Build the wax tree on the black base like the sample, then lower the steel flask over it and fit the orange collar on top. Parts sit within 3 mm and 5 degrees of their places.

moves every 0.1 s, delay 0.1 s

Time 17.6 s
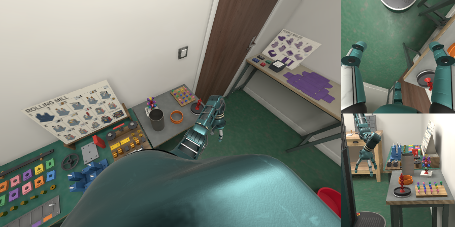C558 R572683333500600500452500588148t500416653i573542653m427542653e527626293 E471558

hold
R498499500501498499500t500506500i495497500m505497500
R495498501503495498500t500512500i490494500m510494500
R489496501505491497500i490494500m510494500
R484492501507488495500t500509500i491495500m509495500
R475488500509483492500t500506500i491495500m509495500
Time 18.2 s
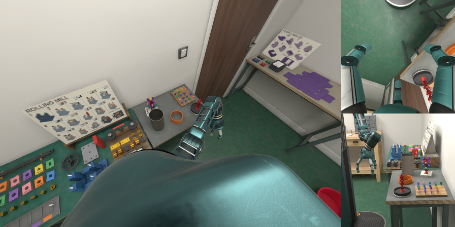C558 R569682333503600505444497583129t500427653i563536653m437536653e524629290 E471558

R467484501510479490500t500505500i491495500m509495500
R460479503511475489500t500505500i491495500m509495500
R455475506512471489500t500507500i491495500m509495500
R452474508512469488500t500508500i491495500m510495500
R452475510511468488500t500508500i490494500m510494500
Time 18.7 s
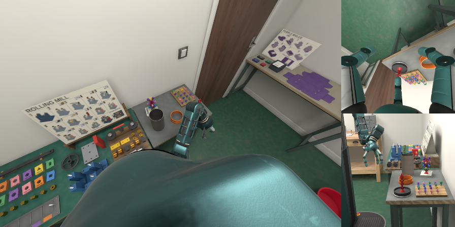C558 R551671336514595528415497552103t500436653i550529653m450529653e508642274 E471558

R452475512509468487500t500508500i496498500m504498500
R453474513508468487500t500508500i496498500m504498500
R455475514507470487500t500508500
R458478513507472488500t500499499i495497499m505497499
R464481511506477490500t500510498i481489496m518489496
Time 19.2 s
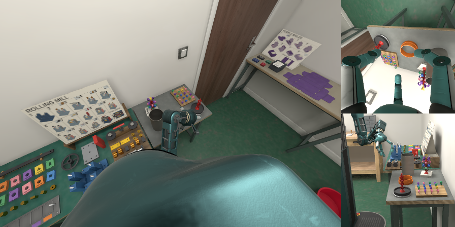C558 R527658343514586549401516500084t500449653i543525653m457525653e498647260 E471558

R471484509504481491500t500501500i499499500m501499500
R478488508503486493500t500513499i490494498m510494498
R484492505502490495500t500499501i510505502m491505502
R491496503502494498500i507504501m493504501
hold
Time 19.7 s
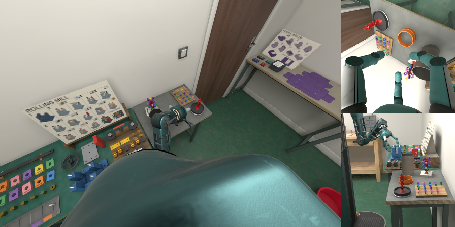C558 R514651347510581557408529475068t500455652i535520652m465520652e496647255 E471558

hold
hold
hold
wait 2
R500502505t500504500i497498500m503498500
R501504511499499500500t500509500i492495500m508495500
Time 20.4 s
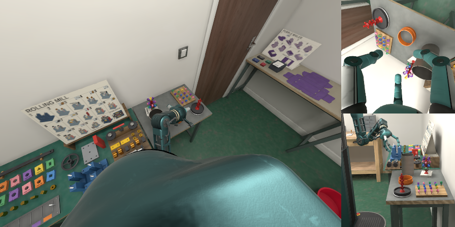C558 R514651347509581558408529474079t500452653i541524653m459524653e496647255 E471558

R503508519498497500500t500512500i489494500m511494500
R504512525498495500500t500512500i489494500m511494500
R504516534498494500500t500513500i489494500m511494500
R505518539497494500500t500513500i489494500m511494500
R506521546497493500500t500512500i489494500m511494500
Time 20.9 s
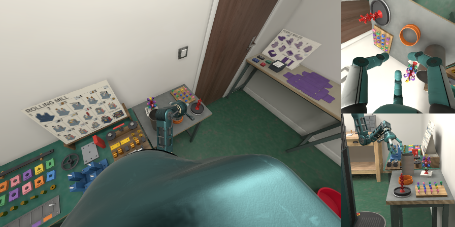C558 R515657359505583556410528467047t500469653i528516653m472516653e496646262 E471558

R506523550497491500500t500508497i490494496m510494496
R507524552496491500500t500502500i498499500m502499500
R507523551496491500500t500503499i496498498m504498498
R506521548497492501500t500512496i486492494m514492494
R505519543497492501500t500501501i500500501m500500501
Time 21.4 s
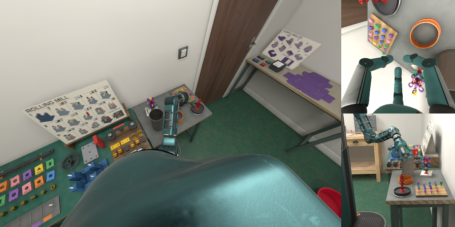C558 R518669384497587550416525452026t500479652i519511651m482511651e499640281 E471558

R505516536498493500500t500504498i494497498m506497498
R504513529499494500500t500493503i507504504m493504504
R503509521499496500500
R502505514499497500500
R501503507
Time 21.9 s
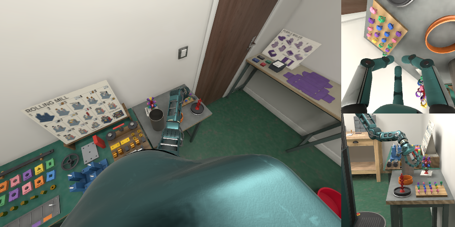C558 R520676400492588546421522443023t500480652i517510652m483510652e503629297 E471558

R500501502
hold
hold
hold
hold
hold
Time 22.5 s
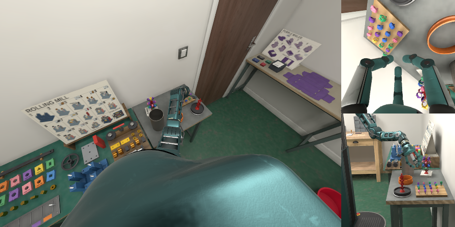C558 R520677401491589546422522442025t500479653i518510652m482510652e503628299 E471558

R499500500
R498500500 B500500499
R499500500
B500500497
R499500500 B500500496
R498499500 B500500496
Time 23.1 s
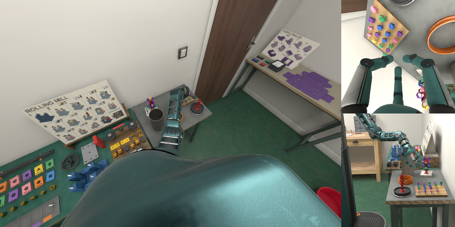C558 R520677401491589546422522442025t500479653i518510652m482510652e503628299 E471558

R497500500 B500500496
R496500500500499500500 B500500495
R494500500 B500500494
R494500500500499500500 B500500493
R494500500500499500500 B500500493
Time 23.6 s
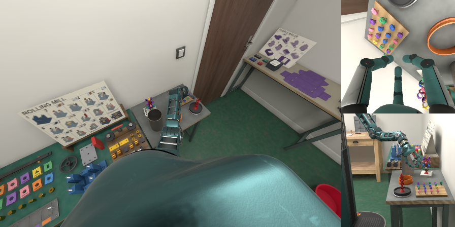C558 R518676401491589546422522441025t500479653i518510652m482510652e502628299 E471558

R493500500 B500500492
R491500501500498500500 B500500492
R490500501 B500500491
R490500501500498500500 B500500490
R490499500 B500500489
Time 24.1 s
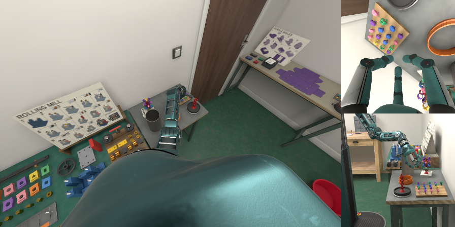C558 R513677402490589545424522439025t500479653i518510652m482510652e500628299 E471558

R489500500500498500500 B500500489
R487500500500498500500 B500500489
R487500500500497500500 B500500488
R487500500 B500500487
R486500500500498501500 B500500486
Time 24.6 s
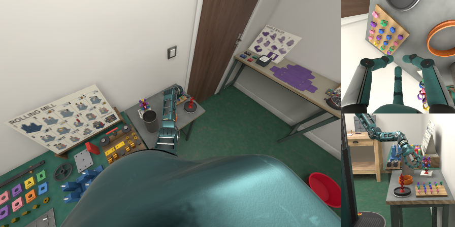C558 R507677402488589545426522436025t500479653i518510652m482510652e498629298 E471558

R484500500500497501500 B500500486
R484499500500497500500 B500500485
R484499500500497500500 B500500485
R483500500500497500500 B500500484
R482501499500497500500 B500500484
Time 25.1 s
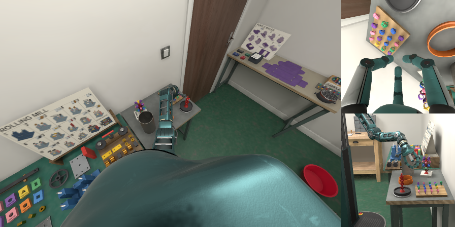C558 R499676402486588544429522433025t500479653i518510652m482510652e496629298 E471558

R481500499500497500500 B500500483
R481500499500497500500 B500500483
R480500498500497500500 B500500482
R479500498500497500500 B500500481
R479500498500496500500 B500500481
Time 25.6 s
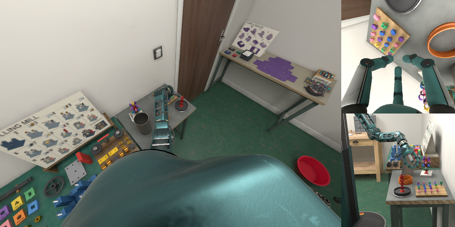C558 R489677401483589543433522429025t500479653i518510652m482510652e492629297 E471558

R479500498500496500500 B500500481
R478500497500496500500 B500500480
R477499496500496500500 B500500479
R476500496500496500500 B500500479
R476500496500496500500 B500500479
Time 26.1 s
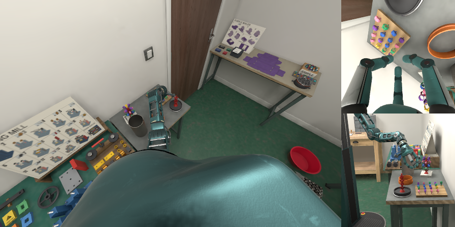C558 R478676399481589542438522425025t500479653i518510652m482510652e488630296 E471558

R476500495500496500500 B500500479
R475500495500496501500 B500500478
R475500495500496501500 B500500477
R475500494500496500500 B500500477
R475500494500495500500 B500500477
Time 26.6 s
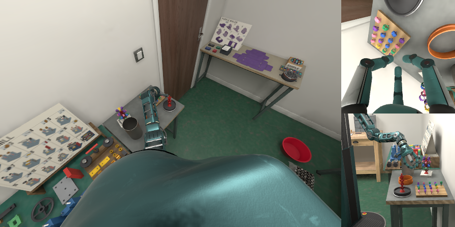C558 R465676397477588541443522421025t500479653i518510652m482510652e484630295 E471558

R473500493500495500500 B500500477
R473500493500495500500 B500500476
R473500492500496500500 B500500475
R474500491500496500500 B500500475
R473499491500495500500 B500500475
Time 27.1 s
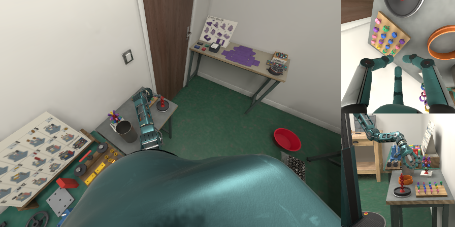C558 R450677393474588539450522416025t500479653i518510652m482510652e479630293 E471558

R472499490500494500500 B500500475
R472500490500495500500 B500500475
R472500489500495500500 B500500475
R472500488500495500500 B500500474
R472500488500495501500 B500500473
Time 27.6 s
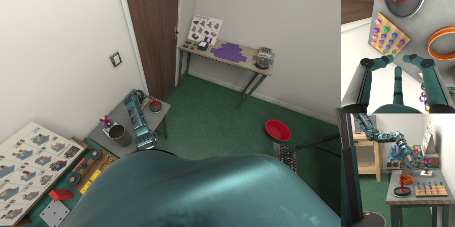C558 R437676388471589537458523412025t500479653i518510652m482510652e474630291 E471558

R473500487500495501500 B500500473
R472500487500495500500 B500500474
R472500486500495500500 B500500474
R471500485499494500500 B500500474
R472500484499494500500 B500500473
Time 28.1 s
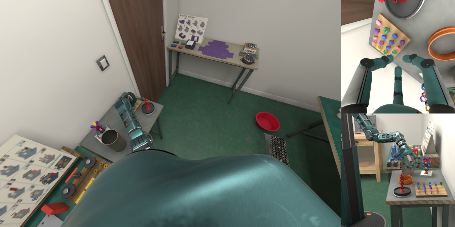C558 R423677381468588534465522409025t500479653i518510652m482510652e469631288 E471558

R473500484500495500500 B500500473
R474500484500495500500 B500500473
R473500483500495500500 B500500473
R473499483500495500500 B500500473
R473500482500494500500 B500500473
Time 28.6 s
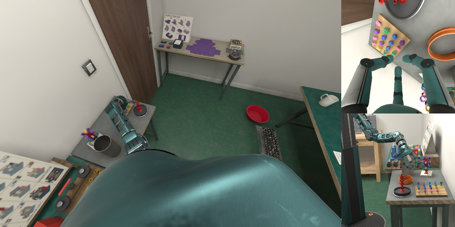C558 R408677372465589530474522406025t500479653i518510652m482510652e464630286 E471558

R473500481500494501500 B500500472
R474500480500494501500 B500500472
R475500480500495500500 B500500473
R475500480500495500500 B500500473
R475500479500495500500 B500500473
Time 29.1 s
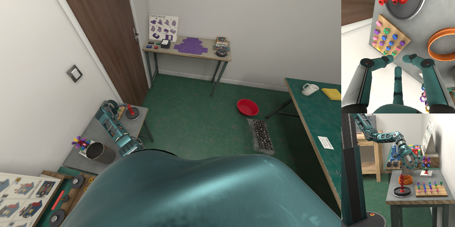C558 R395676362462588527484522404025t500479653i518510652m482510652e460630282 E471558

R476500479500494500500 B500500473
R476500478500494500500 B500500473
R476500478500494500500 B500500473
R477500477499495500500 B500500473
R478500477499495500500 B500500474
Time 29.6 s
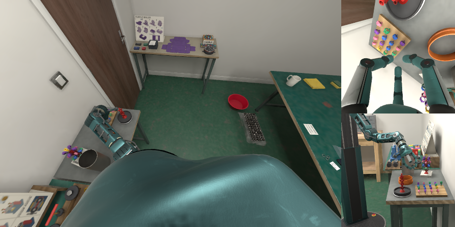C558 R382677351460588523493522403025t500479653i518510652m482510652e455630278 E471558

R478500477500495500500 B500500474
R478500477500494500500 B500500474
R479499477500494500500 B500500473
R480500476500495500500 B500500474
R481500476500495501500 B500500474
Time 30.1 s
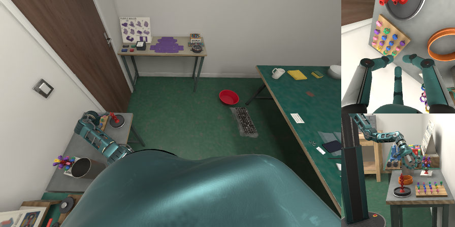C558 R371676339458589519503522403025t500479653i518510652m482510652e451629274 E471558

R481500475500495501500 B500500475
R481500475500495500500 B500500474
R482500475500495500500 B500500475
R483499476500495500500 B500500475
R483500475500495500500 B500500476
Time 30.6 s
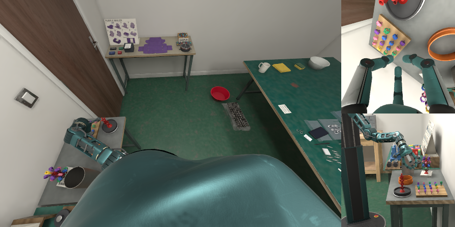C558 R362677326456588516511522403025t500479653i518510652m482510652e448628269 E471558

R483500475500495500500 B500500476
R485500475499495500500 B500500476
R486500476499495500500 B500500477
R486500475500495500500 B500500477
R486500475500495500500 B500500477
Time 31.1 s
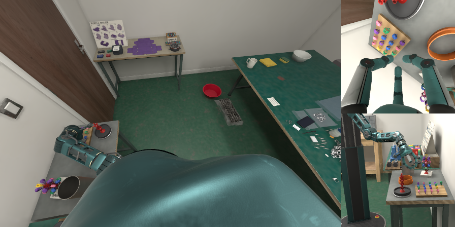C558 R354677313455589511519522404025t500479653i518510652m482510652e444627265 E471558

R487500476500495500500 B500500477
R488500477500496500500 B500500478
R488500476500496500500 B500500479
R488499476500495500500 B500500480
R489500476500495500500 B500500480
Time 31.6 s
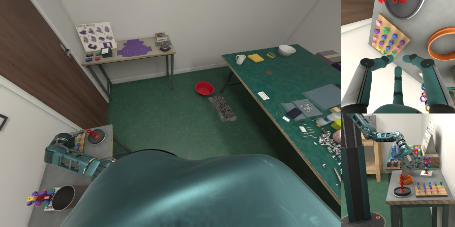C558 R347677301454589508527522406025t500479653i518510652m482510652e442626260 E471558

R491500477500496500500 B500500480
R491500478500496500500 B500500480
R491500478499496500500 B500500481
R492500478499496500500 B500500481
R492500479500496500500 B500500482
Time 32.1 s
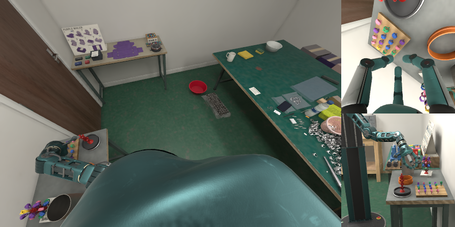C558 R342677289454589504534522408025t500479653i518510652m482510652e439625256 E471558

R493500480500496500500 B500500482
R493499479500496500500 B500500483
R493500479500497500500 B500500484
R494500480500497501500 B500500485
R494500481500497500500 B500500485
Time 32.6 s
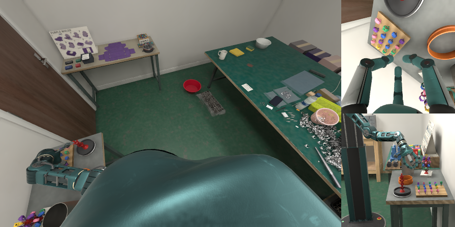C558 R338677278454589501540522411025t500479653i518510652m482510652e437624252 E471558

R495500482500497500500 B500500485
R495499483500497500500 B500500485
R496500484500497500500 B500500486
R496500483500497500500 B500500487
R496500483500497500500 B500500488
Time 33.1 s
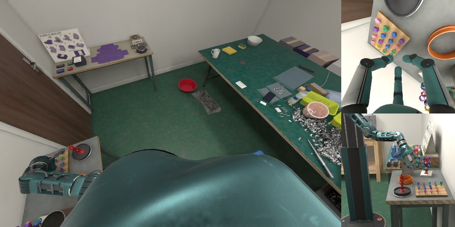C558 R336677269454589499544522413025t500479653i518510652m482510652e436623249 E471558

R496500484500497500500 B500500488
R496499485500497500500 B500500489
R497500487 B500500489
R498500487499498500500 B500500490
R498500488500498500500 B500500491
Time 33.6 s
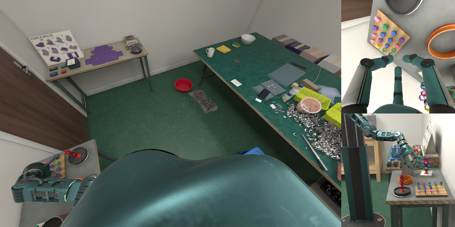C558 R334677260454589496548522415025t500479653i518510652m482510652e435622246 E471558

R498500488500498500500 B500500492
R498500489500498500500 B500500492
R498500490500498500500 B500500492
R498499490500498500500 B500500493
R499499491 B500500494
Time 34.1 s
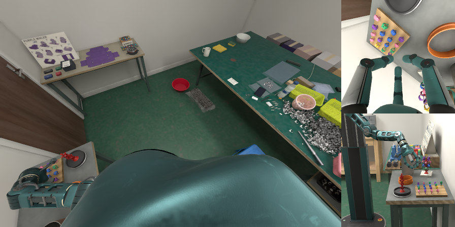C558 R333677255454589495551522417025t500479653i518510652m482510652e434622244 E471558

R499500492500499500500 B500500495
R499500493500499500500 B500500496
R499500493500498500500 B500500496
R499500494
R500500496 B500500497
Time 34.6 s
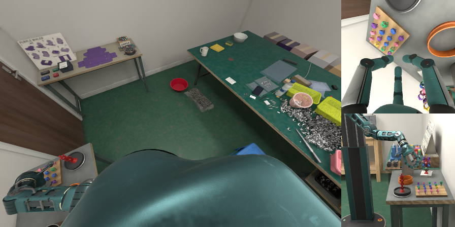C558 R333676251454589494553522418025t500479653i518510652m482510652e434621242 E471558

R500500497
R500500497
R500500497500499500500
R499500497
R500500498
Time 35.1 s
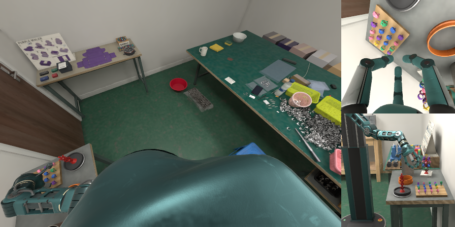C558 R332676249454589494554522419025t500479653i518510652m482510652e434621242 E471558

hold
hold
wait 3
R501500501 B501500501
R502500500 B502500502
R502500499 B503500504
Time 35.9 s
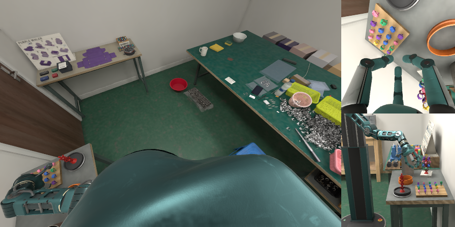C558 R332676249454589494554522419025t500479653i518510652m482510652e434621242 E471558

R502500499 B504500505
R502499499500501500500 B504500505
R503500500 B505500506
R503500501500501500500 B506500507
R504500501500501500500 B507500508
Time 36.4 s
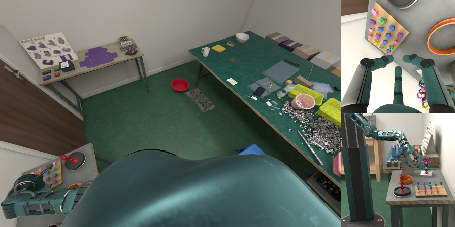C558 R334676249454589494553522418025t500479653i518510652m482510652e435623241 E471558

R505500502500502500500 B507500509
R506501502 B508500510
R506500502500501500500 B509500511
R506500503500502500500 B509500511
R507500503 B510500512
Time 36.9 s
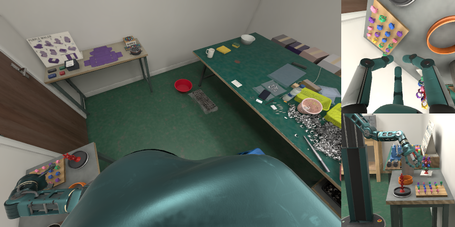C558 R336676250454589495552522417025t500479653i518510652m482510652e438625241 E471558

R507500503500502500500 B511500513
R507500504500502500500 B512500514
R508500505500503500500 B512500514
R509500505500503500500 B512500515
R509500504500503500500 B513500516
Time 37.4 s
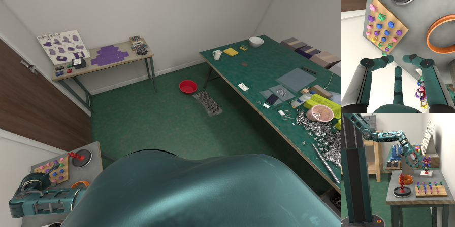C558 R340676251454589497548522415025t500479653i518510652m482510652e441628241 E471558

R510500504500503500500 B514500517
R510499504500503500500 B515500517
R511500505500503500500 B515500517
R510500506500503500500 B515500518
R511501506500504500500 B515500519
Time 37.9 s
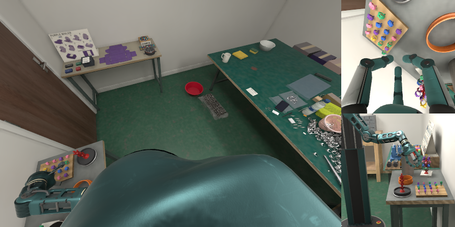C558 R345676254453588499544522413025t500479653i518510652m482510652e445631242 E471558

R512500505500504500500 B516500520
R512500504500503500500 B517500520
R512500505500503499500 B517500520
R512500507500504499500 B517500521
R513500507500504500500 B517500521
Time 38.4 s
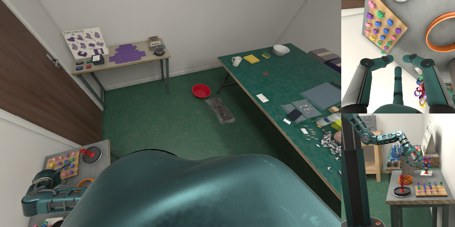C558 R351676256454589502538522410025t500479653i518510652m482510652e450635242 E471558

R514500506500504500500 B518500522
R514500505500504500500 B518501522
R514500505500504500500 B518501522
R514500506500504500500 B518501521
R515500507500505500500 B519500521
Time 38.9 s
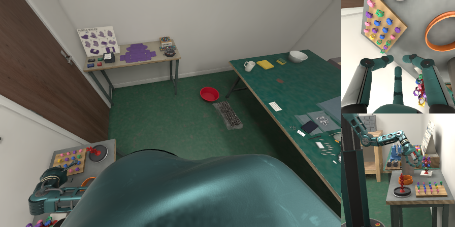C558 R359676260454589506531522408025t500479653i518510652m482510652e456638243 E471558

R515500507500505500500 B519501522
R515501506500505500500 B519501522
R514500504500504500500 B519501522
R515500505500504499500 B519501521
R515500505500504500500 B518501522
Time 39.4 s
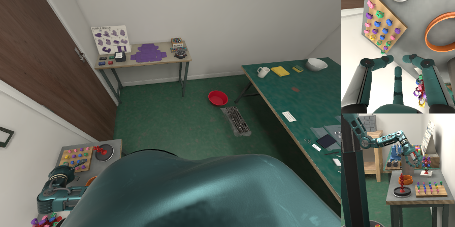C558 R366676263454588509523522405025t500479653i518510652m482510652e461641243 E471558

R515501505500505500500 B518501521
R515500505500505500500 B518501521
R515499505500504499500 B519500521
R515500505500504500500 B518500521
R515500504500504500500 B518500521
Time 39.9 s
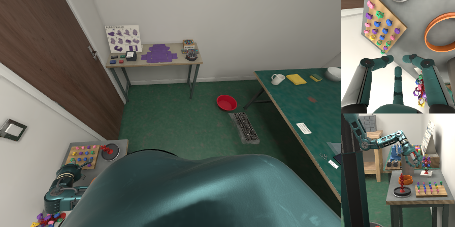C558 R374676266456589513516522404025t500479653i518510652m482510652e467643244 E471558

R515500503500504500500 B518501522
R515500502500504500500 B518501521
R514501502500504500500 B517500520
R514500504500505500500 B516500518
R514500504500505499500 B516500519
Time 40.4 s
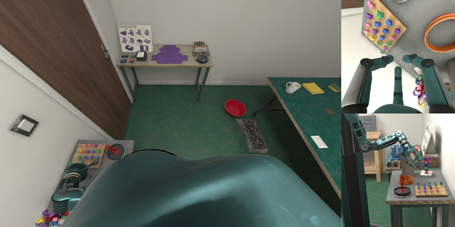C558 R381676267456588516509522403025t500479653i518510652m482510652e472645243 E471558

R514500503500504499500 B516501520
R513500501501503500500 B516501520
R513500502501504500500 B516500518
R513500503500504500500 B515500516
R513500503499504500500 B514500516
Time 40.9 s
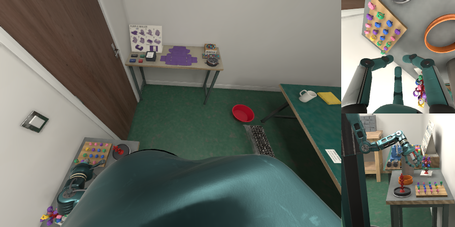C558 R388676269458588519502523403025t500479653i518510652m482510652e477646243 E471558

R513500502500503500500 B513500517
R511499501500503500500 B513500516
R511500501500503500500 B513500516
R510500501500503500500 B512500515
R510500502500503500500 B511500514
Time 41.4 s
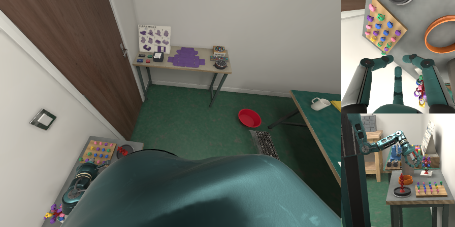C558 R394676270459589521496522402025t500479653i518510652m482510652e481647244 E471558

R510500502500503499500 B511500513
R510500502500503499500 B510500512
R508500501500503500500 B509500511
R508500501 B509500510
R507500501500502500500 B508500510
